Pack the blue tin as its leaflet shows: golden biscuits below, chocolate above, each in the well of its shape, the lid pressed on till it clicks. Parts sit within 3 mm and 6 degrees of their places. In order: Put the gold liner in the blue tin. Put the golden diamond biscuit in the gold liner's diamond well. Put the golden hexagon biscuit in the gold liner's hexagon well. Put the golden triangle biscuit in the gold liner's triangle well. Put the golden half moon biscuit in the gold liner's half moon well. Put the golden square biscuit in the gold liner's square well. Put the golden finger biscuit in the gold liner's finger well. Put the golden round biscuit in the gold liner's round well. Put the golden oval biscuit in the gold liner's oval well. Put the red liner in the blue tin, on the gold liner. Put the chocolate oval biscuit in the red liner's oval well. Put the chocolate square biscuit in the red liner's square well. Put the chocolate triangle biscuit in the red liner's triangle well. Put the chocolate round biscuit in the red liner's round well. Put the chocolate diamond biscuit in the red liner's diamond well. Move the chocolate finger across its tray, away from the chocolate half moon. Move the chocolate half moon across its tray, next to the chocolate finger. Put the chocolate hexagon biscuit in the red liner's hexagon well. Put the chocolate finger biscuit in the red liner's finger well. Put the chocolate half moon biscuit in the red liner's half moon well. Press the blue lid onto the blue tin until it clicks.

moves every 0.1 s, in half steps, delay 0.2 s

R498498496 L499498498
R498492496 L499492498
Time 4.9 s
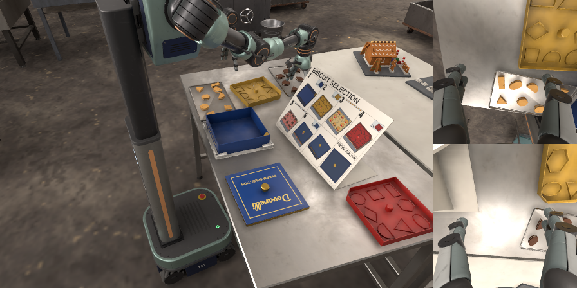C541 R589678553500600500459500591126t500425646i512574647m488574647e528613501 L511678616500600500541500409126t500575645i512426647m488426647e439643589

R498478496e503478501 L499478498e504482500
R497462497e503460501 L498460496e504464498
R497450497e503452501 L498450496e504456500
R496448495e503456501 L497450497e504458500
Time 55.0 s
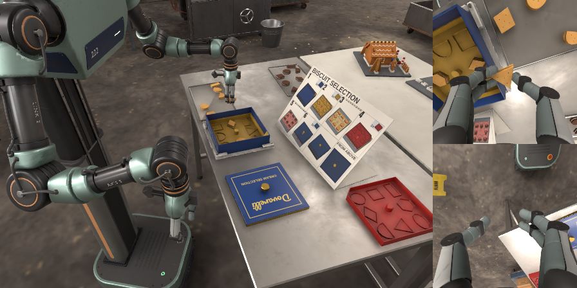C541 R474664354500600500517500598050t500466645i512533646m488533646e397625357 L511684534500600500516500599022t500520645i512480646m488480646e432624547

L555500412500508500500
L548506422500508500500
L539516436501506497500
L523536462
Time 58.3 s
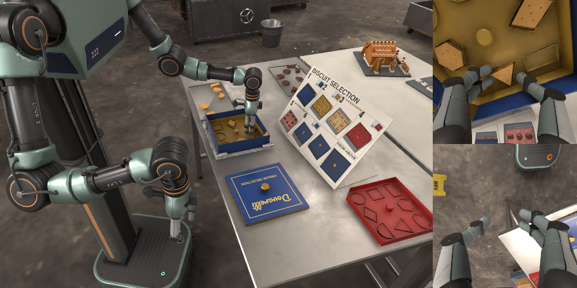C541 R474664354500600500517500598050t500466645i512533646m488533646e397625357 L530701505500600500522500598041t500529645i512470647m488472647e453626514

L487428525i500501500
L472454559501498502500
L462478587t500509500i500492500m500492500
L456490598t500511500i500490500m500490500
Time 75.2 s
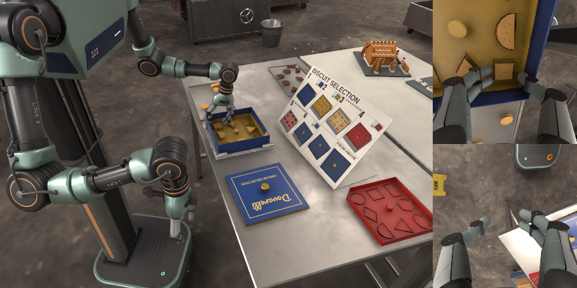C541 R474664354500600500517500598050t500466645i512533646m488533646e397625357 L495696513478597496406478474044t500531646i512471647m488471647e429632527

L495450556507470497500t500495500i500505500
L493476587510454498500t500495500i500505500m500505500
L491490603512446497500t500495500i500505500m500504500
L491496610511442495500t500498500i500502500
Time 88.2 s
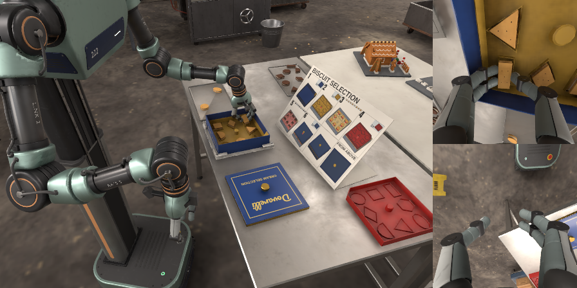C541 R474664354500600500517500598050t500466645i512533646m488533646e397625357 L525701521519597515406522475018t500517645i512482647m488482646e436631522

Lt500501500i500499500m500499500
Lt500502500i500498500m500498500
Lt500503500i500496500m500496500
Li500497500m500497500
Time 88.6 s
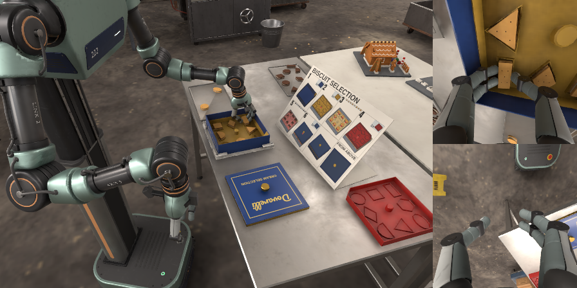C541 R474664354500600500517500598050t500466645i512533646m488533646e397625357 L525702521518597516406522475020t500518646i512482647m488481646e436631522

Lt500503500m500499500
hold
Lt500504500i500496500m500498500
L498496501
L496488502i500495500
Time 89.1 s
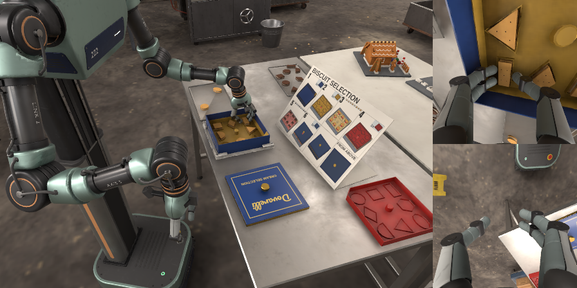C541 R474664354500600500517500598050t500466645i512533646m488533646e397625357 L525702521519597516406522475026t500522646i512479647m488478646e436631522

L496468502
L498448501
L494432502
L488428507498498501500t500504500i500497500m500495500
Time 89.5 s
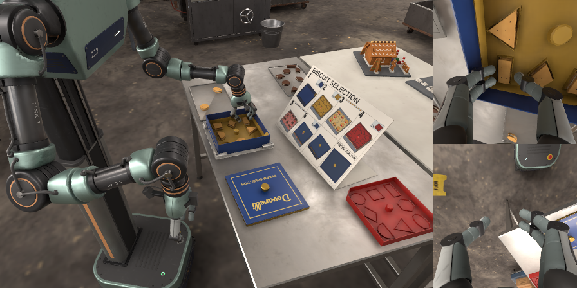C541 R474664354500600500517500598050t500466645i512533646m488533646e397625357 L524699521519597516406522475032t500525646i512476647m488477647e435631522

L465444525494490502500t500509500i500493500m500491500
L439470547492484506500
L422488558490482508500
L419494561490482506500
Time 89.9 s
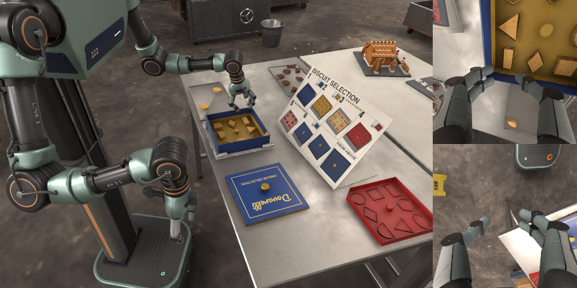C541 R474664354500600500517500598050t500466645i512533646m488533646e397625357 L521685523518597515407521472039t500529646i512472647m488473647e432631528

L418498562488480507500
L417500560489478509500
L419502560490480508500
L419504560490480508500
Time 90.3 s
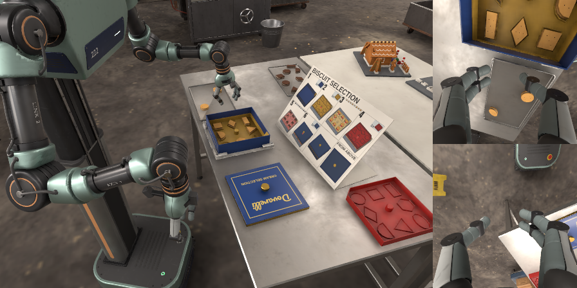C541 R474664354500600500517500598050t500466645i512533646m488533646e397625357 L504684536511599509411514457049t500534646i512468647m488468647e420624550

L422514556490480508500
L430524551492482508500
L443536541494486507500
L458542530496490506500
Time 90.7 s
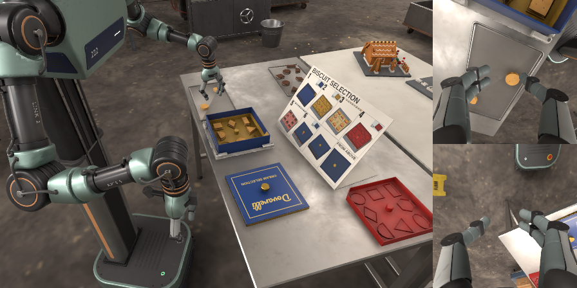C541 R474664354500600500517500598050t500466645i512533646m488533646e397625357 L487685548504600503418505444049t500534646i512467647m488468647e412605572

L475540517
L488532507498498501500
L494518502
hold
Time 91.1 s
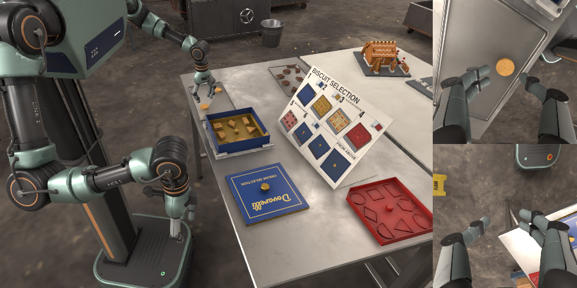C541 R474664355500600500517500598050t500466645i512533646m488533646e397625357 L477694555500600500422500437049t500534646i512467647m488468647e409601575

L497500499
hold
L497500499
L497514499
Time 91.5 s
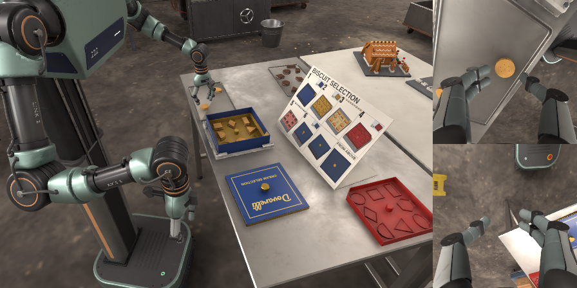C541 R474664354500600500517500598050t500466645i512533646m488533646e397625357 L477697555500600500423500437049t500534646i512467647m488468647e408603574

L497530499
L497532499
L497526499
L497516499
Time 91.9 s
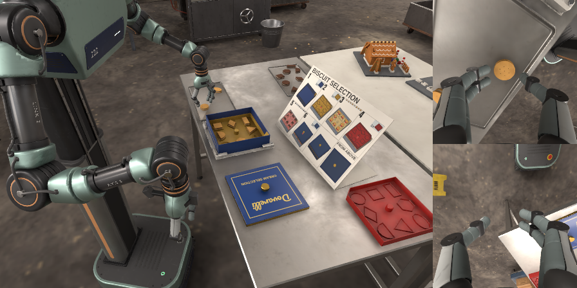C541 R474664355500600500517500598050t500466645i512533646m488533646e397625357 L477700555500600500423500437049t500534646i512467647m488468647e407606571

L499510498
hold
hold
L496500500t500496500i500504500m500504500
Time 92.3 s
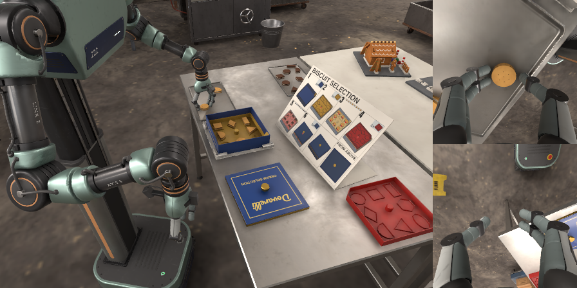C541 R474664354500600500517500598050t500466645i512533646m488533646e397625357 L477705555500600500422500437049t500534646i512468647m488468646e407610567

Lt500492500i500507500m500506500
Lt500496499i500503500m500503500
Lt500494498i500505499m500505499
Lt500495498i500505499m500505499
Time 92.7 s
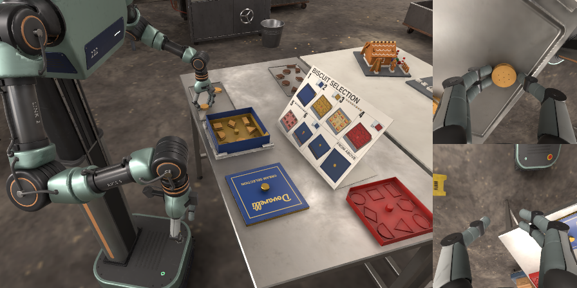C541 R474664354500600500517500598050t500466645i512533646m488533646e397625357 L477705555500600500422500437041t500529646i512471646m488471646e407610567

Lt500495499
hold
L498496501
L498488501
L499468498
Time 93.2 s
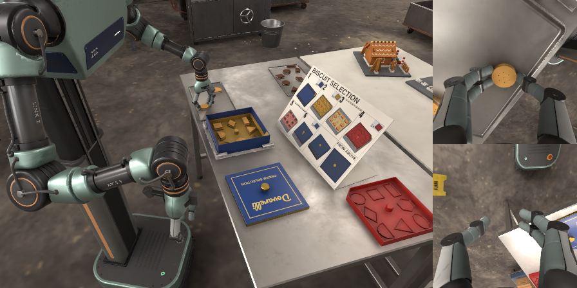C541 R474664354500600500517500598050t500466645i512533646m488533646e397625357 L477705555500600500423500437037t500527645i512473646m488474646e407610567

L500448496
L503434486500498500500
L507428471498496501500
L516436446498492501500
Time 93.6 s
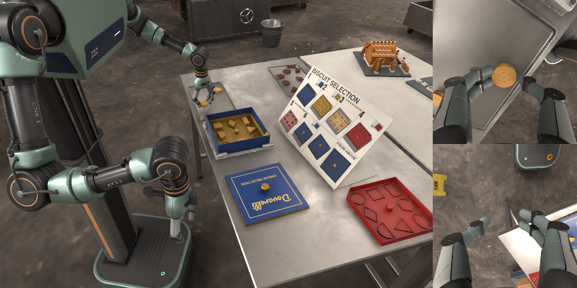C541 R474664354500600500517500598050t500466645i512533646m488533646e397625357 L477699555500600500422500437036t500527645i512473646m488474646e407605572

L523450425499490503500
L530468410497488503500
L531484403496486502500
L532494400496486502500
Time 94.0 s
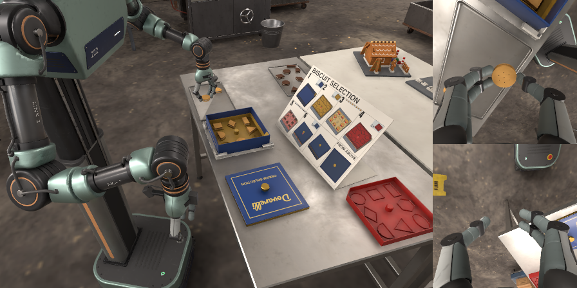C541 R474664355500600500517500598050t500466645i512533646m488533646e397625357 L481686544499600499426499433036t500527645i512473646m488474646e410604573

L531496403499486503500
L531498403499486503500
L532498400496486502500
L531498403498486501500
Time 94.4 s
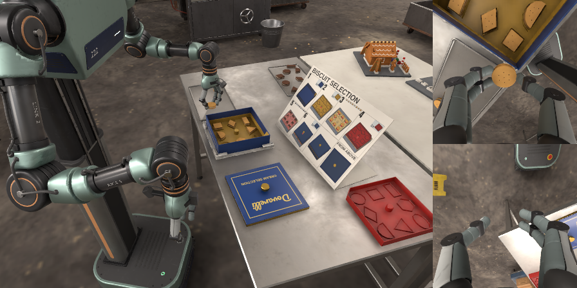C541 R474664354500600500517500598050t500466645i512533646m488533646e397625357 L488684523498600497434496425036t500527645i512473646m488474646e413625548

L531500403499486503500
L532500405499488503500
L531502407496488502500
L527506418496488502500
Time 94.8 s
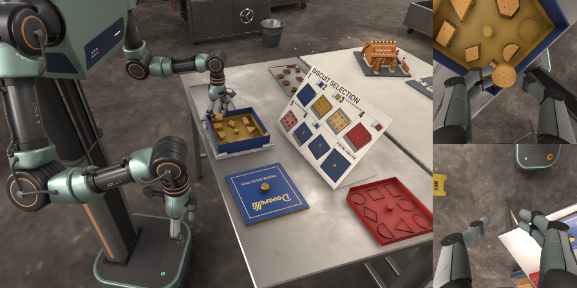C541 R474664354500600500517500598050t500466645i512533646m488533646e397625357 L495684501496600495442494419036t500527645i512473646m488474646e420634520

L520514433498490501500
L513536458500494500500
L505554481
L498552496
